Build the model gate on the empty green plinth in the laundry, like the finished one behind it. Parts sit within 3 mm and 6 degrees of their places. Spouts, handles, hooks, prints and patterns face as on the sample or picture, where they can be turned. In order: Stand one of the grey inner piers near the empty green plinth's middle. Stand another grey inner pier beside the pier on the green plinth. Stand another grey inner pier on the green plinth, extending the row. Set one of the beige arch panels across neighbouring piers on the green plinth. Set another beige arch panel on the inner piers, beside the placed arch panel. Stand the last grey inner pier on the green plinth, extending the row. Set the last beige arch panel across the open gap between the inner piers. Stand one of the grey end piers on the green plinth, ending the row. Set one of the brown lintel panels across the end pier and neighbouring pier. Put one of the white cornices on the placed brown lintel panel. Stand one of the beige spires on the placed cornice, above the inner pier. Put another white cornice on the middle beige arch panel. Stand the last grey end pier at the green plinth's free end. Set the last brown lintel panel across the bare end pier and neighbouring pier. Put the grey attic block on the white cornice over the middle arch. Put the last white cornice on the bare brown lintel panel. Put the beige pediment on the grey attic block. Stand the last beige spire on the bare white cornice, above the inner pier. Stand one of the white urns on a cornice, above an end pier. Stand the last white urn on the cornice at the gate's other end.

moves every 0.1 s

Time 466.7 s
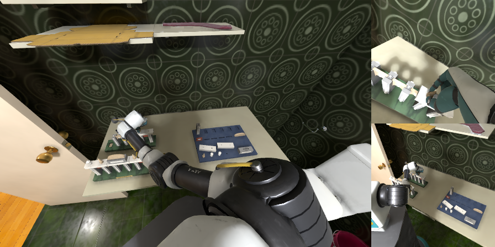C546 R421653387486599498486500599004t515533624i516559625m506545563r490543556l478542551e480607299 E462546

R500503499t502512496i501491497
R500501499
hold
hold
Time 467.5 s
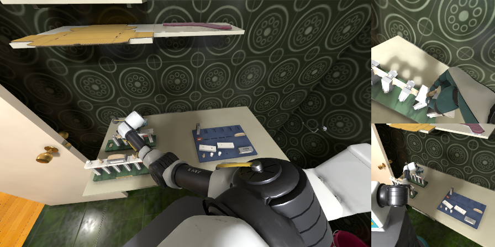C546 R421654387486599498486500599006t516532624i516561626m506545563r490543556l478542551e480607299 E462546

R500488498t500494500i500506500m500500502r500499502l500499501
R500481498i499505500m500497504r500496504l501498505
R500474498m500500505r500499505l500499503
R501471498t500495500i500505500m500498505r500499503l501499505
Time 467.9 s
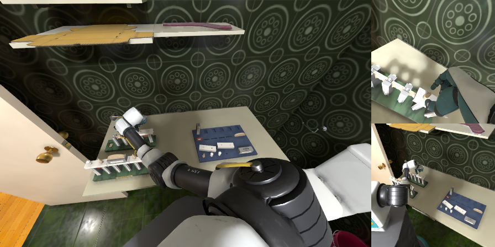C546 R421646387486599498486500599014t516526624i515568626m506544567r490541560l478540555e479607299 E462546

R510477498500500499500t499488500i500512500m500500507r500501504l501499504
R523487497500500498500
R539497496500501497500t500493500m500501504r500501503l500500502
R550502496500502497500r500500502l500500501
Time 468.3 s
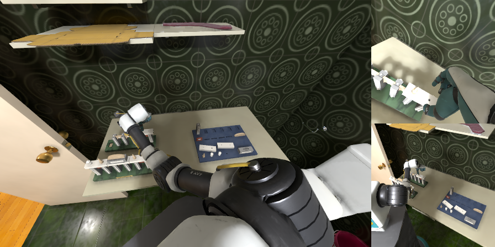C546 R433642386489599499487500599031t515515624i515579626m506543574r490542564l478540559e483611297 E462546

R556505495500502496500
R555506495500501496500r500499501
R554508495500501496500r500499501
R555509495500502496500
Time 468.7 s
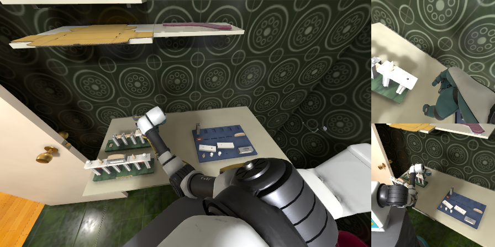C546 R454645385494600499489500599032t515515624i515579626m506544574r490541565l478539559e496621294 E462546

R554509495501502496500
R554509495501501496500
R555509494500501495500
R556509495500502495500
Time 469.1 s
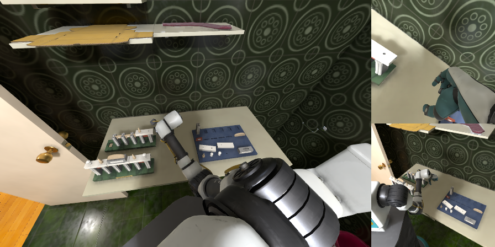C546 R477650383499600500491500600032t515515624i515579626m506544574r490540566l478539559e515628292 E462546

R555510495500502496500
R554510495500502496500
R554510495500502496500
R554510495500501496500
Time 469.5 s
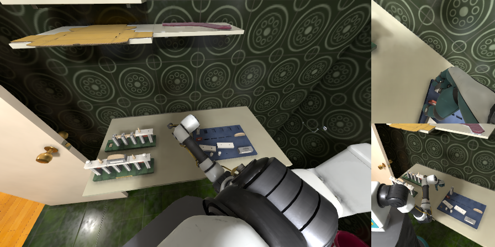C546 R503655381506600500494500600032t515515624i515579626m506544574r490540566l478539559e538630291 E462546

R554511495500501496500
R554511496500502496500
R554512496500502496500
R553512496501502496500
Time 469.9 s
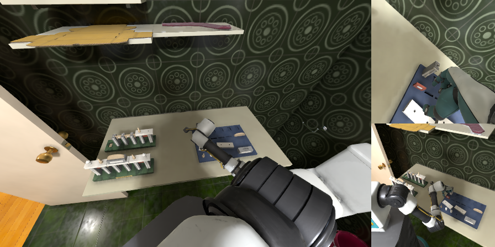C546 R526661379511599500496501600032t515515624i515579626m506544574r490540566l478539559e565622290 E462546

R554513495501502496500
R554514495500501496500
R552515496500501496500
R551516497500502496500
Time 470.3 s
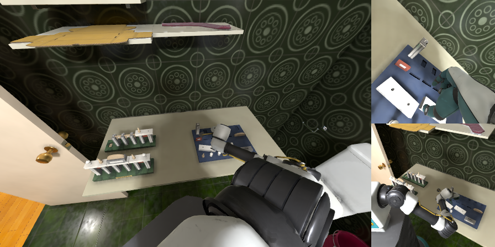C546 R549667377517599500498500600032t515515624i515579626m506544574r490540566l478539559e587604290 E462546

R549519497500502496500
R545520497500501497500
R532519497501501498500
R518516498
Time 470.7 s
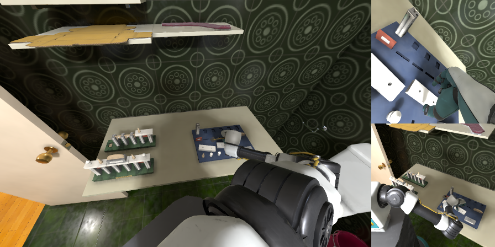C546 R565676376520598500500500600032t515515624i515579626m506544574r490540566l478539559e595594290 E462546

R506509499500500499500
R501502499
hold
hold
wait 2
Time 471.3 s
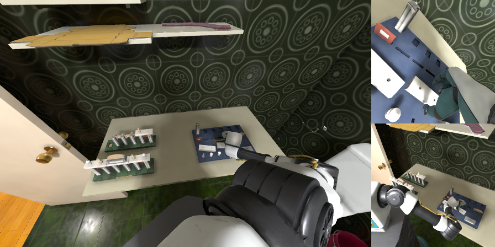C546 R566678376521598500500500600032t515515624i515579626m506544574r490540566l478539559e594596288 E462546

R498499501
hold
hold
R499498500
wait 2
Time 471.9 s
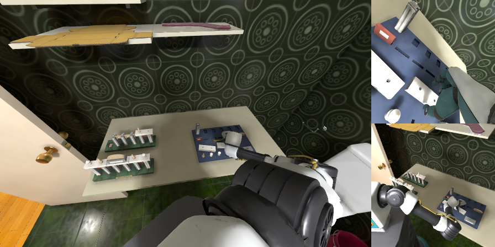C546 R566678376521598500500500600032t515515624i515579626m506544574r490540566l478539559e594596288 E462546

R499503500
R499507500t500505500i500495500
R499509500
R499508500t500505500i500495500
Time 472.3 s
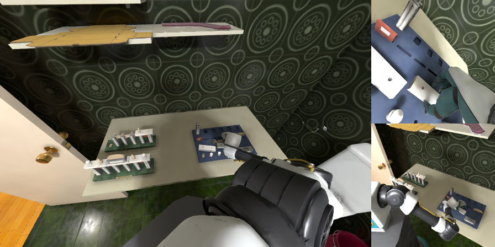C546 R566681377521598500500500600026t515519624i515575626m506544574r490540566l478539559e592600287 E462546

Rt500504500i500494500
R499501499t500504500i500494500
Rt500504500i500494500
Rt500502499i500496499
Rt500509498i501490498m500500498r500500499l501500499
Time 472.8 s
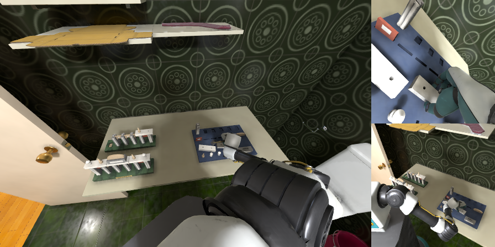C546 R566682376521598500500500600021t515521624i515570626m506543574r490540566l478539559e590602286 E462546

R499497500t501515497i502485496m500500497r500500497l501500497
R498492500t501517496i502483495m500500497
R495486501t501518496i502483495m500500497r500500497l501500497
R486478501m500500497r500500497
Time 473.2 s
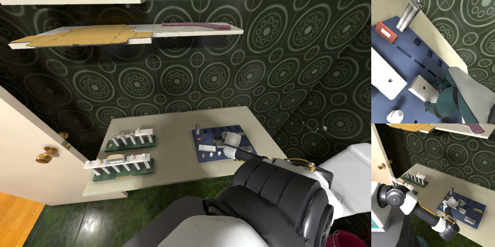C546 R565679377521598500500500600019t515522624i515569625m506544570r490540562l479539556e592600287 E462546

R474470503t501518496m500500497l500500498
R463469504500499500500m500500497r500500497l500500498
R456471505
R452476505500498500500m500500497r500501497l500501498
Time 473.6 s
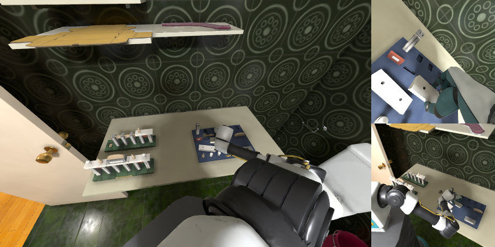C546 R552668378521598500499500600019t515522624i515569625m507544567r490540559l479540554e589601290 E462546

R450478505
R450480505500498499500
R450480506m500501498r499501499l500501499
R450481506500498500500
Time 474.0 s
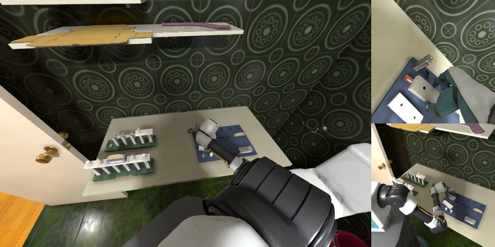C546 R530659381521598501497500600020t515522624i514569625m507544564r490541557l478541552e570619290 E462546

R450482505
R452482505500499500500r500501499
R455483505500499500500
R466487503
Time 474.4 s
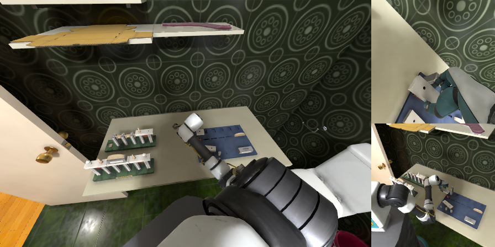C546 R511652383521598501495500600020t515522624i514569625m507545563r490542556l478541551e544628292 E462546

R478491501500499500500
R490494500
hold
hold
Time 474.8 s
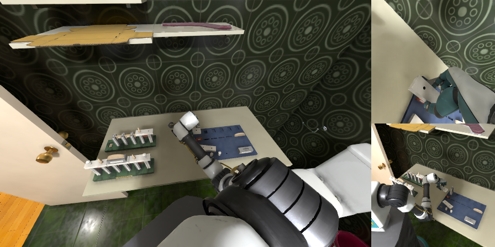C546 R507651384521598501494500600020t515522624i514569625m507545563r490542556l478541551e537629293 E462546

hold
R499498499
hold
hold
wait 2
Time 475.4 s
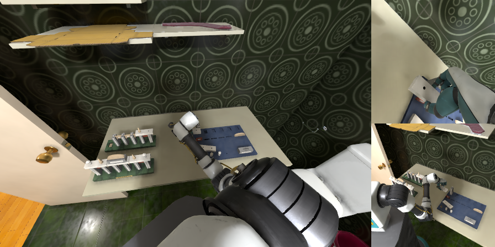C546 R507651384521598501494500600020t515522624i514569625m507545563r490542556l478541551e537629293 E462546

B502503500
B507512500
R498498498 B514524500
B521536501
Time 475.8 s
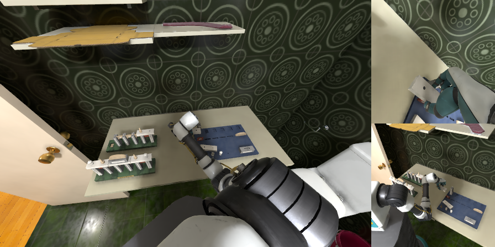C546 R505651383520598501494500600020t515522624i514569625m507545563r490542556l478541551e533629292 E462546

B527546501
B530552501
B531554501
B530552501
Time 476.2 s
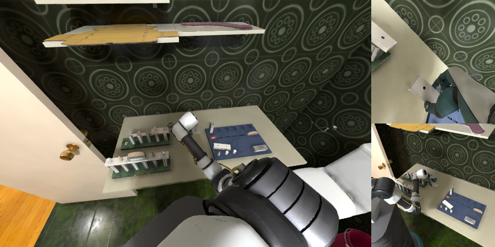C546 R507651383521598501494500600020t515522624i514569625m507545563r490542556l478541551e537629293 E462546

B527545500
B522537500
B515526500
B507513501
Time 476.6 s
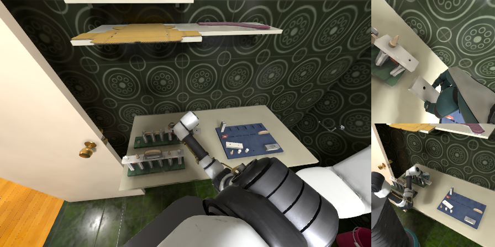C546 R509651384521598501494500600020t515522624i514569625m507545563r490542556l478541551e540629293 E462546

hold
hold
hold
hold
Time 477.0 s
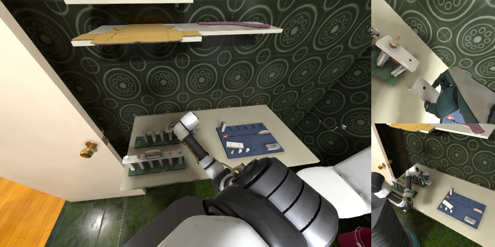C546 R507651384520598501494500600020t515522624i514569625m507545563r490542556l478541551e537629293 E462546

hold
hold
hold
hold
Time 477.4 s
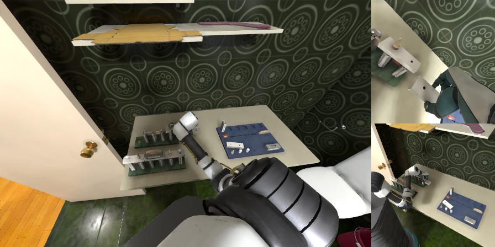C546 R507651383521598501494500600020t515522624i514569625m507545563r490542556l478541551e538629293 E462546

hold
hold
R497490499
R493482499
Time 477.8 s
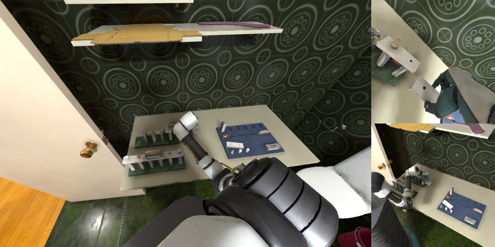C546 R507650383521598501494500600020t515522624i514569625m507545563r490542556l478541551e537629293 E462546

R481473501
R467470503500499500500
R454473505500498500500
R448481505500498500500
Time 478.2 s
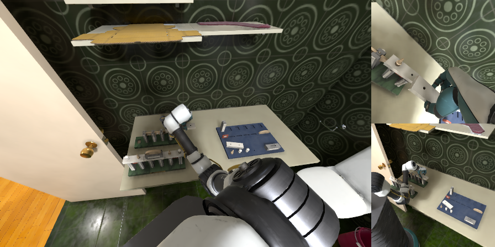C546 R495640385520598502493500600020t515522624i514569625m507545563r490542556l478541551e521627297 E462546

R446488505500498500500
R446492505500498500500
R446495505500498500500
R447499505501498500500
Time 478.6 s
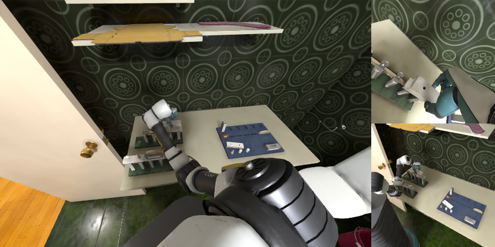C546 R475637388521598501490501600020t515522624i514569625m507545563r490542556l478541551e500621299 E462546

R448506505501498500500
R450513505
R459524504500499501500
R470532502500499501500
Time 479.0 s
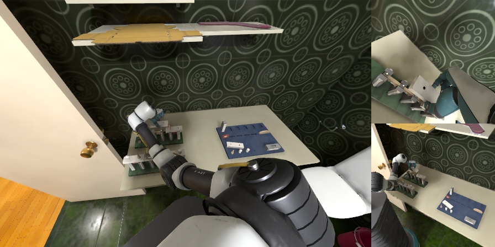C546 R454641390521598502488500599020t515522624i514569625m507545563r490542556l478541551e487613300 E462546

R484531500
R495521499
R500510499
R501502499501500500500
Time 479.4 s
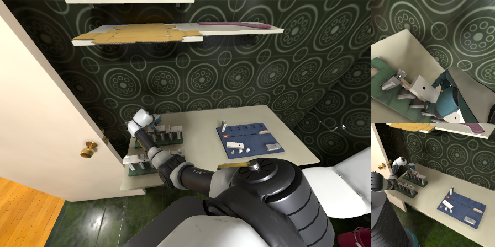C546 R448653391521598502487501599020t515522624i514569625m507545563r490542556l478541551e486612300 E462546

R500498499
Rt500519496r500501500
hold
hold
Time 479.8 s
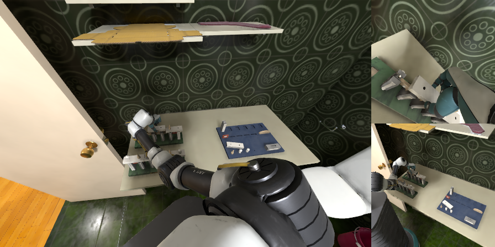C546 R448653391521598503487500599020t514522624i514569625m507545563r490543556l478541551e486612300 E462546

R501497498
hold
hold
hold
R500504499500500501500
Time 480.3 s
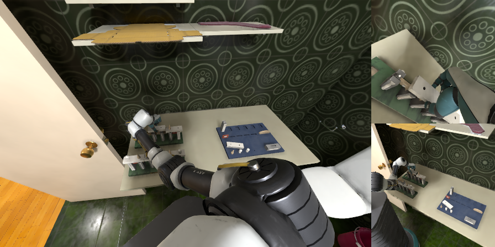C546 R448653391521598503487500599020t514522624i514569625m507545563r490543556l478541551e486613299 E462546

R500509499
R500509499500500501500
R499504499
R500503499
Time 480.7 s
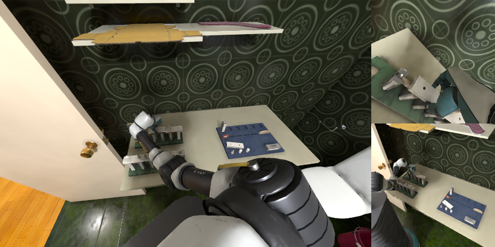C546 R448657391519598503487500599020t514522624i514569625m507545563r490543556l478541551e487613299 E462546

R500503498
hold
hold
hold
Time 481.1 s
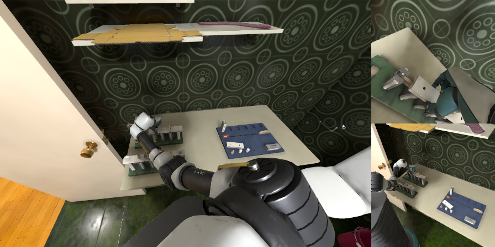C546 R448658391519598503487500599020t514522624i514569625m507545563r490543556l478541551e487613299 E462546

R500499499t501509498i502491498
R499499499t500501500i500499500
R499498498t500498500i500502500
R499495498t500496500i500504500
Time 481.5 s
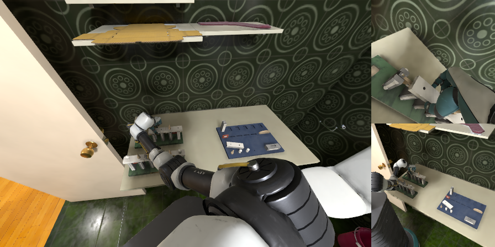C546 R448658391519598503487500599022t514521625i514571625m507545563r490543556l478541551e487613299 E462546

R500488499t500494500i500507500m500499503r500499502l500499502
R502479499t500499500i500502500m500499505r500498504l500499504
R511471501500500501500t501496500i500505500m500499507r500499503l500499503
R523467503500500502500m500500506r500497504l501498503
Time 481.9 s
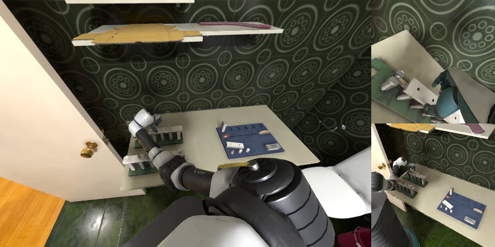C546 R450651391519598503487500599028t514517625i515576625m507543568r490541560l478540555e488613299 E462546

R538471506499500503500m500500505r500498504l501498503
R550479508499500504500m500500503l501499503
R556488510499500504500m500500502r500500502
R557494510499500505500r500500502l500500501
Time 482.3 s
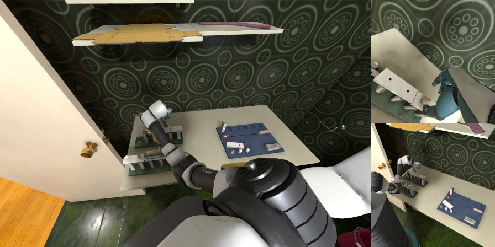C546 R469643395513599502487500599032t515514624i515579625m507543573r490539564l479538558e501619303 E462546

R556498509499500505500l500500501
R556500509500500505500r500501501
R557502509500500504500r500501501l500501501
R557503510499500504500m500500501
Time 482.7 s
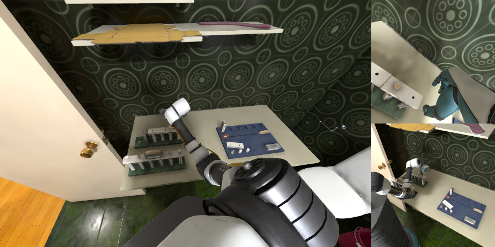C546 R492643399506600501487500599032t515514624i515579625m507543574r490540565l479539559e526622307 E462546

R556504510499500505500
R556505510499500505500
R556506509500500505500
R556506509500500505500
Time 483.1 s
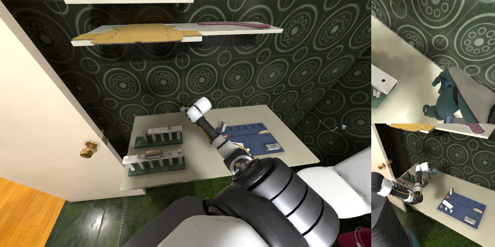C546 R515646404499600500487500599032t515514624i515579625m507543575r490540566l478539559e555615309 E462546

R555506509500500505500
R556507510499500505500
R556508510499500505500
R555508510499500505500
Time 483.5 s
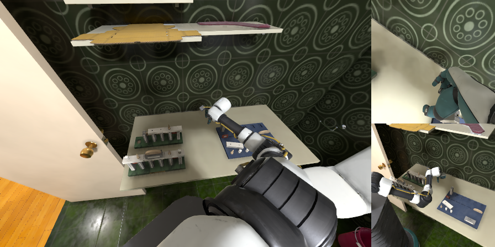C546 R535650408493600499487500599032t515514624i515579625m507543575r490540566l478539559e577600310 E462546

R555509510500500504500
R555510510500500504500
R552512509500500505500
R546513508500500504500
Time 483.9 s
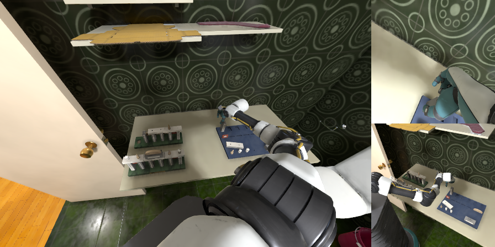C546 R561655413485599498486500599032t515514624i515579625m507543575r490540566l478539559e584589311 E462546

R531516505500500502500
R514518502500500501500
R503518499
R499514498
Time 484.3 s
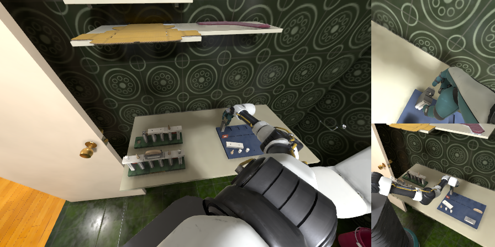C546 R570663414483598498486500599032t515514624i515579625m507543575r490540566l478539559e579593313 E462546

R498508498
hold
hold
hold
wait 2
